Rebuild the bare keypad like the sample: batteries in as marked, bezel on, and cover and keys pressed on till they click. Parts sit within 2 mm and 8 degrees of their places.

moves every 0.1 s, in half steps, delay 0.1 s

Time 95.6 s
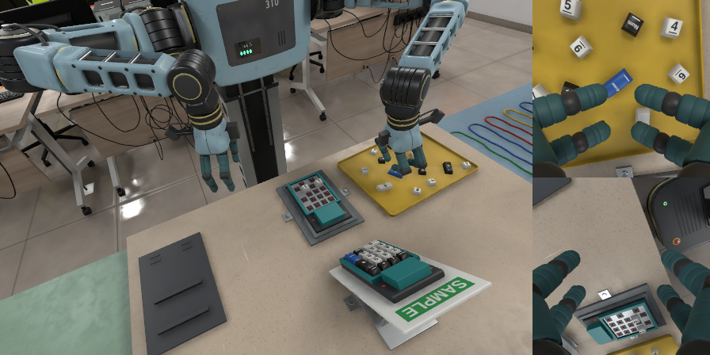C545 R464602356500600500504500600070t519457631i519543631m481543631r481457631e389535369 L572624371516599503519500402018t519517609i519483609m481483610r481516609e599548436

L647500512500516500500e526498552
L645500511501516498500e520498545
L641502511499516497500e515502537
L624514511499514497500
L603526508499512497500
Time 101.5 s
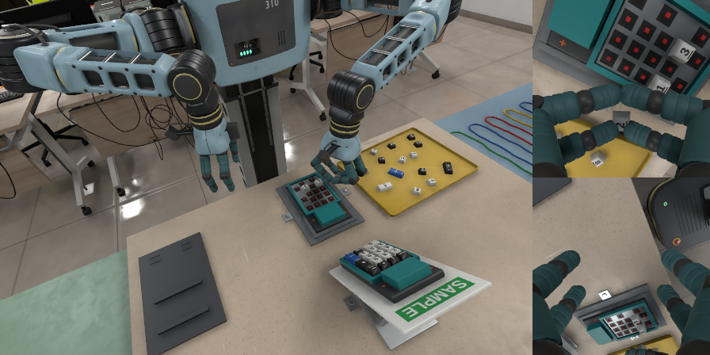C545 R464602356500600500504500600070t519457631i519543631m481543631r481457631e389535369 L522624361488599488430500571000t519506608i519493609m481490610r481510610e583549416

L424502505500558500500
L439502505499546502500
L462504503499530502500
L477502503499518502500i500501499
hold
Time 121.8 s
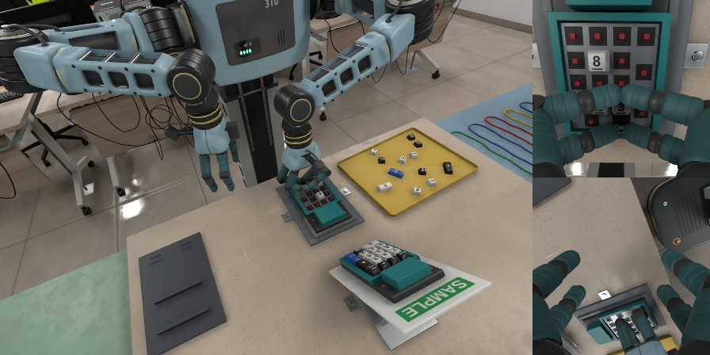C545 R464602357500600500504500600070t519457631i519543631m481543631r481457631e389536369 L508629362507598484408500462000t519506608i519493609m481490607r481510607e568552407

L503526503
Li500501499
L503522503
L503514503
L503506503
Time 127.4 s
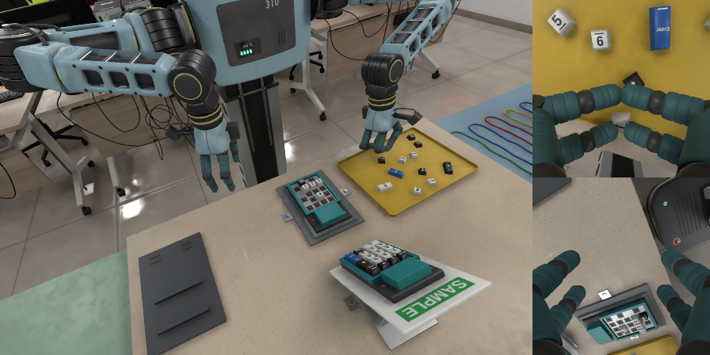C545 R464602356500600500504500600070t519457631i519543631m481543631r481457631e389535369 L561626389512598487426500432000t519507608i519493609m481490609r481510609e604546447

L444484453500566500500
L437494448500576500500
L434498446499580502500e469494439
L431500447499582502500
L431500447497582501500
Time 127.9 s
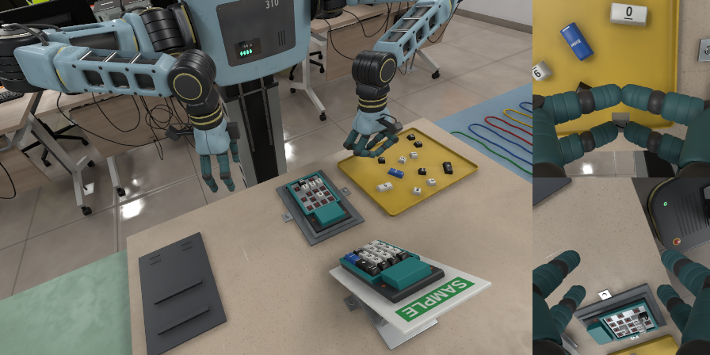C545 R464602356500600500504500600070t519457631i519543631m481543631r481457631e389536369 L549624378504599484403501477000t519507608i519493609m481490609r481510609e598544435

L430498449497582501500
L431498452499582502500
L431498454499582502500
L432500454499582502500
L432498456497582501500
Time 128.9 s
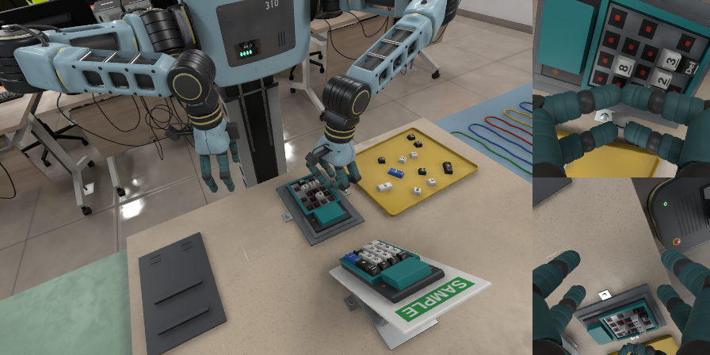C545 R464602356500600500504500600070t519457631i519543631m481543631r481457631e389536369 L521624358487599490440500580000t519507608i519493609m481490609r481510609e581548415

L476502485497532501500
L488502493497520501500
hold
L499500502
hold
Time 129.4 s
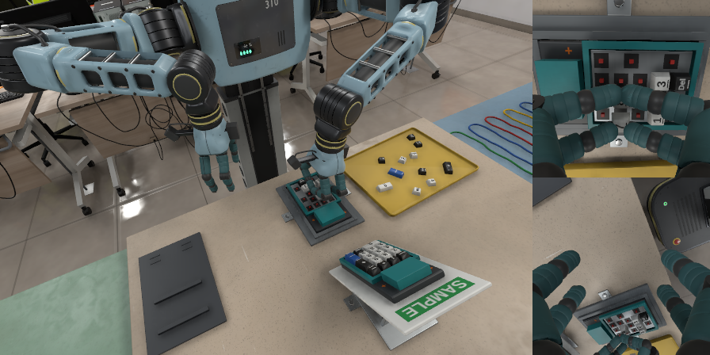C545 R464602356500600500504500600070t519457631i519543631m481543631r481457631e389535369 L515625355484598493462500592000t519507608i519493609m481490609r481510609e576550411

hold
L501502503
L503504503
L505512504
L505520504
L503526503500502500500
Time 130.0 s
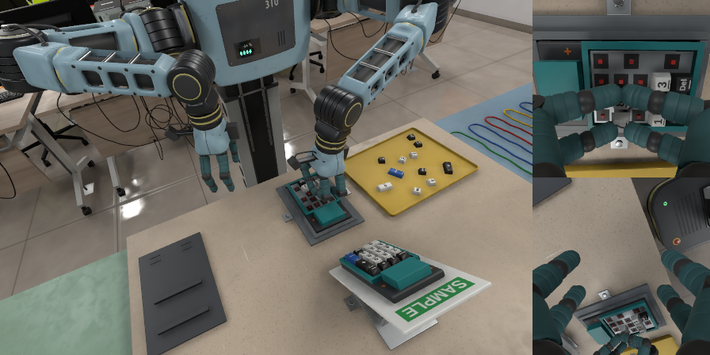C545 R464602356500600500504500600070t519457631i519543631m481543631r481457631e389535369 L515626355484598493462500592000t519507608i519493609m481490609r481510609e576551411

L501528503
L501526503
L501528503500500500500
L501526503
hold
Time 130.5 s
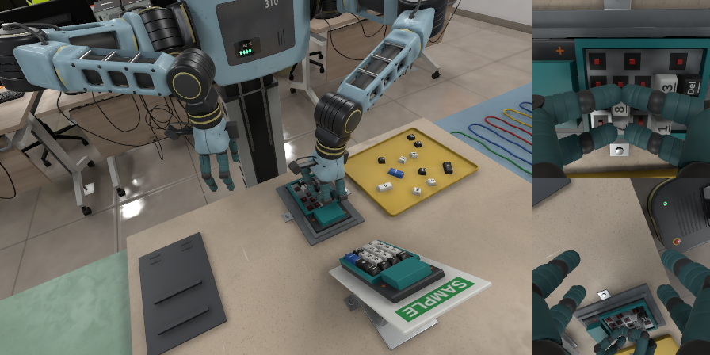C545 R464602357500600500504500600070t519457631i519543631m481543631r481457631e389535369 L516629355485599493462501593000t519507608i519493609m481489606r481510606e575552411

hold
Lm500504502
L501512503
L501504503
L501498503r500496502
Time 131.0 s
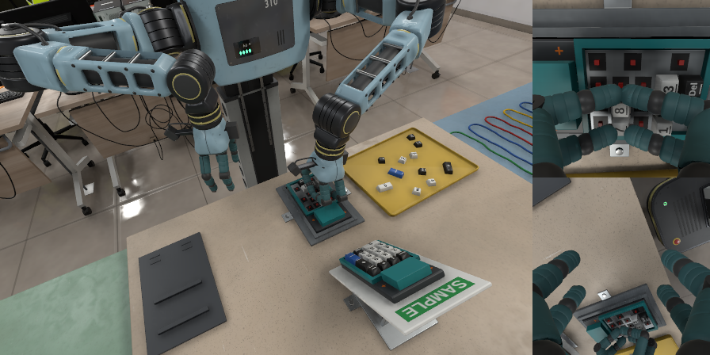C545 R464602356500600500504500600070t519457631i519543631m481543631r481457631e390535369 L516629355486599494462500593000t519507608i519493609m481490606r481510606e575552411

L501496503
L501496503
hold
hold
hold
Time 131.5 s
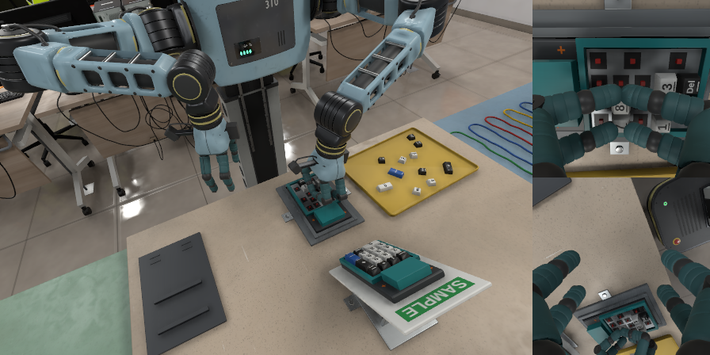C545 R464602356500600500504500600070t519457631i519543631m481543631r481457631e389535369 L516628355484599494462500593000t519507608i519493609m481490609r481510609e576552411

L501496503
L501492503t500502500i500499500m500501499r500499499
L506484502t500506500i500494500m500497499r500503499
L511476505t500509501i500491501m500494500r500506500
L534478508500504500500i500492500r500507500
L558486511500506500500t500505500
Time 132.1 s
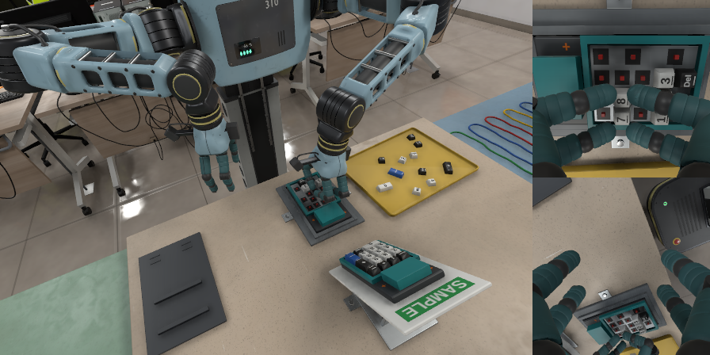C545 R464602356500600500504500600070t519457631i519543631m481543631r481457631e389535369 L518625355484598493463500593012t519514609i519486609m481486609r481514609e578550412

L590494514500510500500i500497500m500498500
L612498517500512500500r500501500
L626502520500512500500
L623508521500512500500
L605520518500510500500
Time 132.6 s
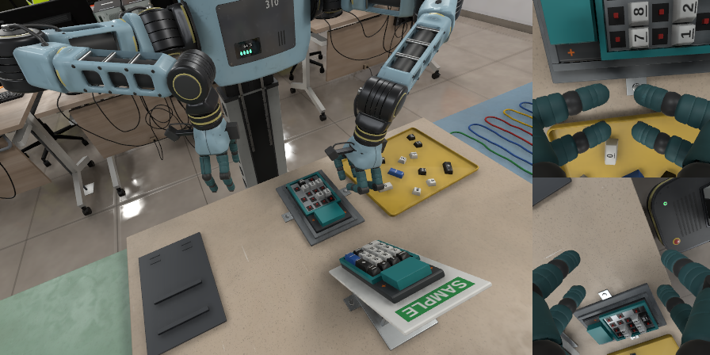C545 R464602356500600500504500600070t519457631i519543631m481543631r481457631e389535369 L540625359483598494470501596017t519517609i519483609m481484609r481517609e590550424

L581532514500508500500
L551540508501506498500
L526542505
L509532504
L501520503e493504491
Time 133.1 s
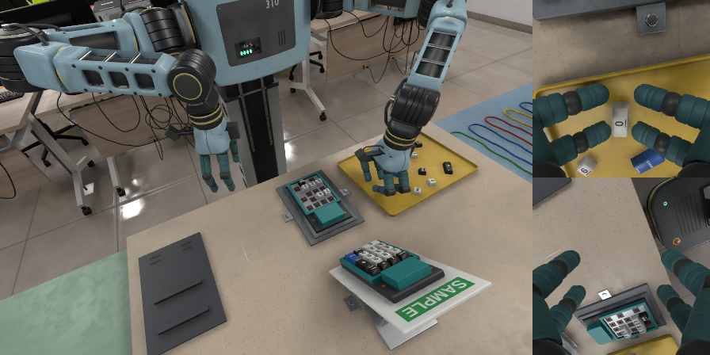C545 R464602356500600500504500600070t519457631i519543631m481543631r481457631e389535369 L551633360483598495475500597017t519517609i519483609m481484609r481517609e593554428

L499508502500500500500
hold
L501500503
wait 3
Lt500495500i500505500m500505500r500495500
hold
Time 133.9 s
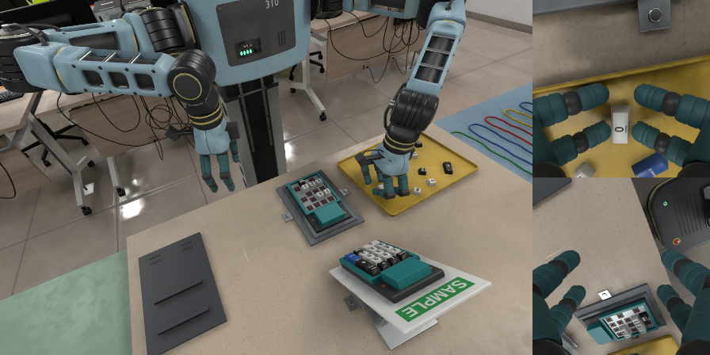C545 R464602356500600500504500600070t519457631i519543631m481543631r481457631e389535369 L551634360483598496475500597017t519517609i519483609m481484609r481517609e593554427

Lt500495500i500505500m500505500r500495500
Lt500495500i500505500m500505500r500495500
Lt500495500i500505500m500501500r500497500
Lt500495500i500505500r500500499
Lt500495500i500505500r500501499
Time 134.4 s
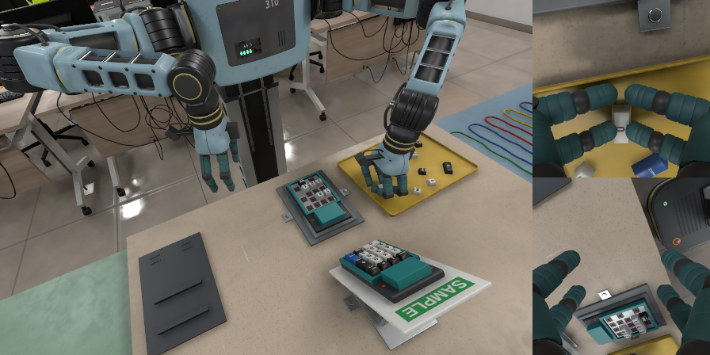C545 R464602356500600500504500600070t519457631i519543631m481543631r481457631e389535369 L551634360483598496475500597001t519508609i519491609m481489610r481511610e593554427

Lt500499499i500502499m500504498r500497498
Lt500499498i500503497m500506496r500494497
L499494502t500499499i500502498m500505498r500495499
L499488502
L497472503t500499500r500496499
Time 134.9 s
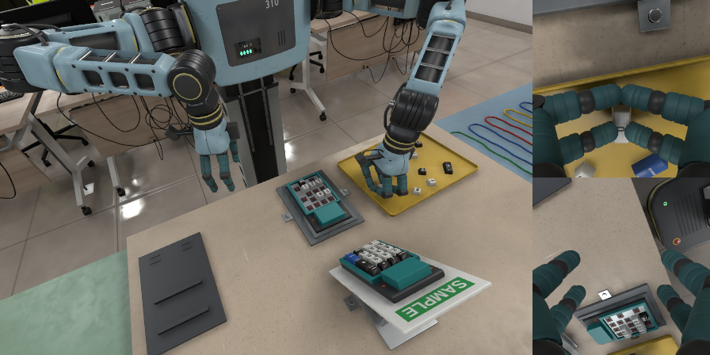C545 R464602356500600500504500600070t519457631i519543631m481543631r481457631e389535369 L551633360483598496475500597000t519506608i519493608m481490609r481510609e593553427

L492456503
L480450507500498500500
L465454507500496500500
L446468510500496500500
L432484513500494500500
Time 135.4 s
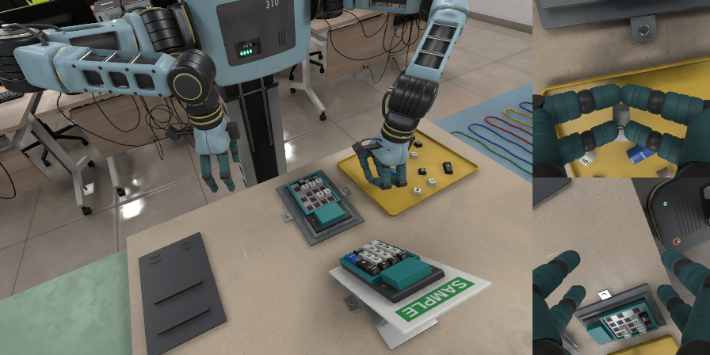C545 R464602356500600500504500600070t519457631i519543631m481543631r481457631e389535369 L547625361483598495473500596000t519506609i519493609m481490610r481510610e593549427

L425494514500494500500
L420498516500492500500
L418498515500492500500
L415498516500492500500
L415498516499494502500e465494466
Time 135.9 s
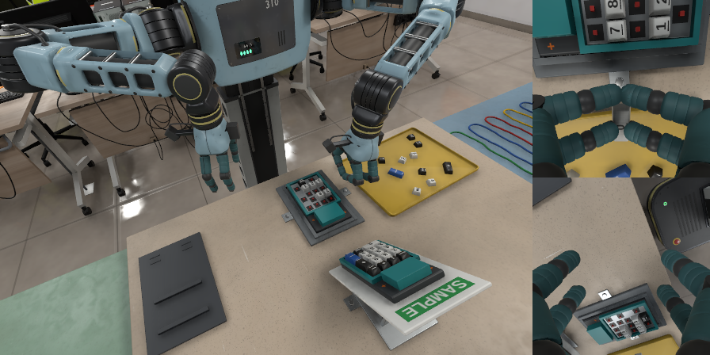C545 R464602356500600500504500600070t519457631i519543631m481543631r481457631e389535369 L531624363484599494468500595000t519506609i519493609m481490610r481510610e588549421

L415500516499494502500
L420500516499494502500
L424502516500494500500
L436502512500494500500
L450504511
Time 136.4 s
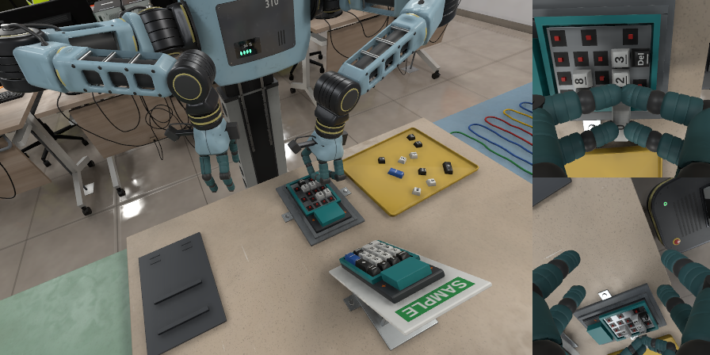C545 R464602356500600500504500600070t519457631i519543631m481543631r481457631e389535369 L514624366485599494464500593000t519506609i519493609m481490610r481510610e580548414

L466502508499496502500
L482502506
hold
hold
hold
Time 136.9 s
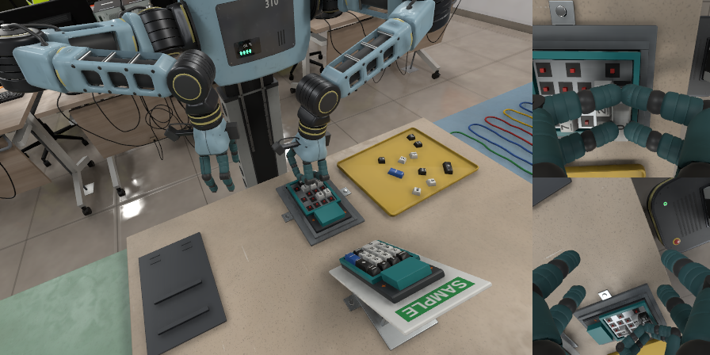C545 R464602356500600500504500600070t519457631i519543631m481543631r481457631e389535369 L508625367484598493462500592000t519506609i519493609m481490610r481510610e577549412

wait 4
L503502503
L502506505
L502512505500502500500
L502520505
L503524503
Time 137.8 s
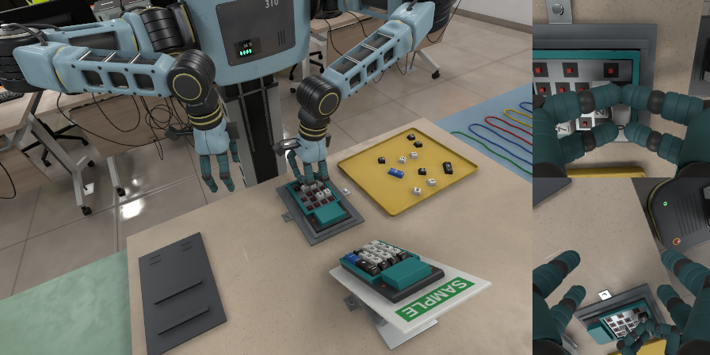C545 R464602356500600500504500600070t519457631i519543631m481543631r481457631e389535369 L508627367484598493462500593000t519506609i519493609m481490610r481510610e577550412

L503526503i500501499
L501526503
L501528503
L501528503i500502499
hold
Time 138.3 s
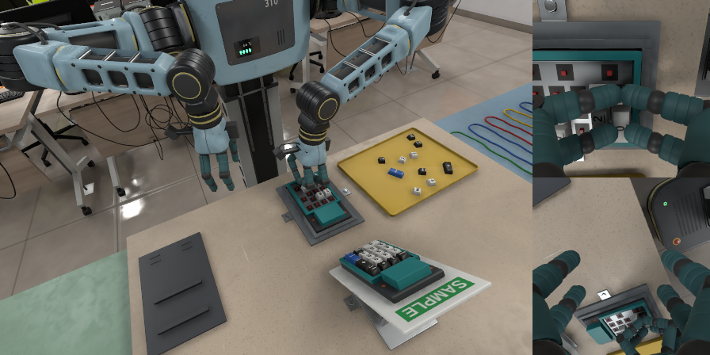C545 R464602357500600500504500600070t519457631i519543631m481543631r481457631e389535369 L508629367485599493462501593000t519506609i519493609m481490606r481510607e576551412

hold
L503522503
L503514503
L503506503
L503500503
L501496503
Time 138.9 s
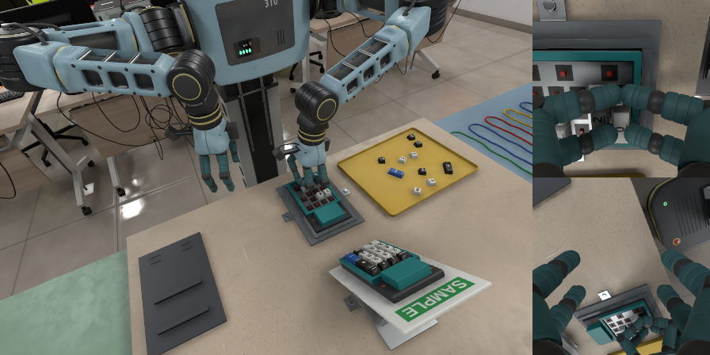C545 R464602356500600500504500600070t519457631i519543631m481543631r481457631e390535369 L508629367486599493463501593000t519506609i519493609m481490607r481510607e577551412

hold
L501498503
hold
hold
L501496503
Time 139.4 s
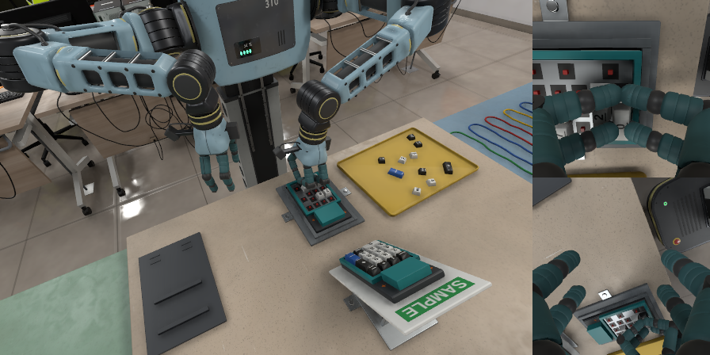C545 R464602356500600500504500600070t519457631i519543631m481543631r481457631e389535369 L508628367484599493462500593000t519506609i519493609m481490609r481510610e577551412

L501492503t500502500i500499499m500501499r500499498
L505484504500498500500t500507500i500494500m500497499r500503499
L513476505t500509500i500491500m500493499r500506499
L537480511500492500500t500508500m500493500
L564486514500486500500
L595494521500478500500i500497500
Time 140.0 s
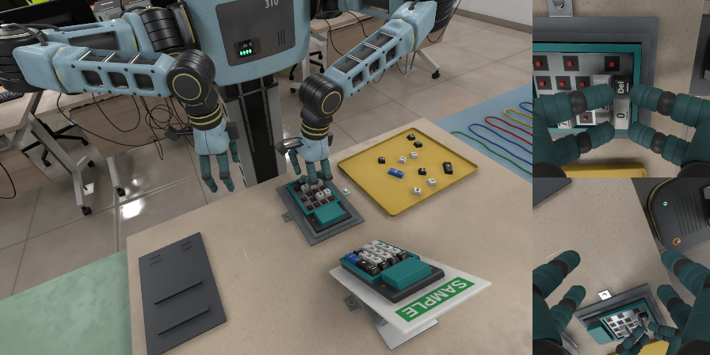C545 R464602356500600500504500600070t519457631i519543631m481543631r481457631e389535369 L512625368485599493460500592014t519515609i519485609m481485609r481515609e582548415

L620498524500474500500
L635500529500470500500e576488584
L642500529500470500500
L642500529502468501500
L642500529503468499500
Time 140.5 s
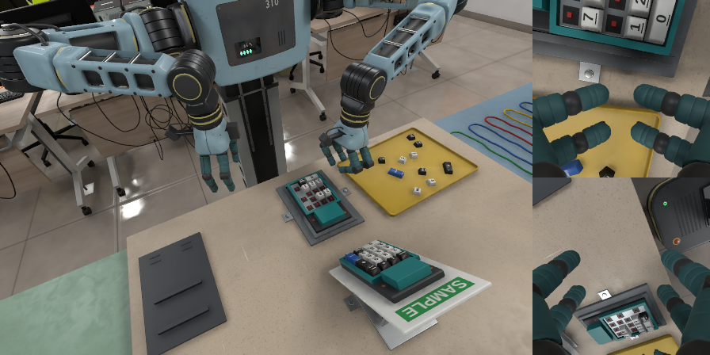C545 R464602356500600500504500600070t519457631i519543631m481543631r481457631e389535369 L538624373486598489442501582017t519517609i519483609m481484609r481516609e598547434

L642502529501468498500
L635508529501470498500
L615520525501474498500
L589532520501480498500
L557540513501488498500
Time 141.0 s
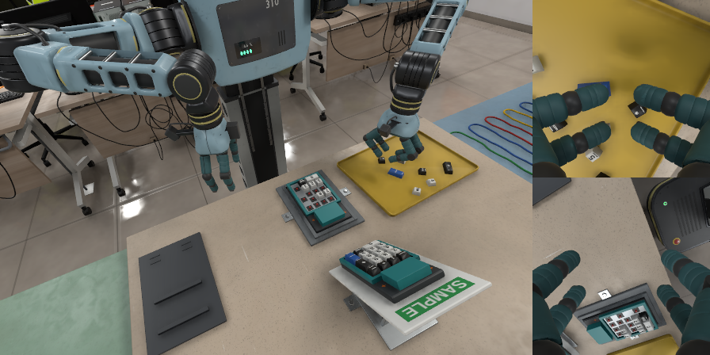C545 R464602357500600500504500600070t519457631i519543631m481543631r481457631e389535369 L566626379488598487426500567017t519517609i519483609m481484609r481516609e605548452

L529542508e501508503
L511534505
L502522501
hold
hold
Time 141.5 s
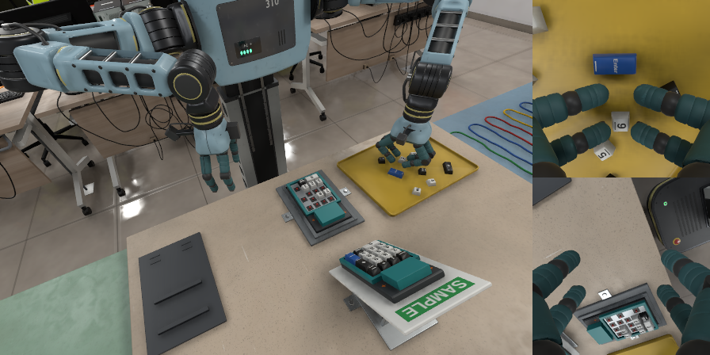C545 R464602356500600500504500600070t519457631i519543631m481543631r481457631e389535369 L571633380489598487424500565017t519517609i519483609m481484609r481516609e605550452

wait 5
L497500501
hold
hold
L499498502
hold
hold
Lt500495500i500505500m500505500r500495500
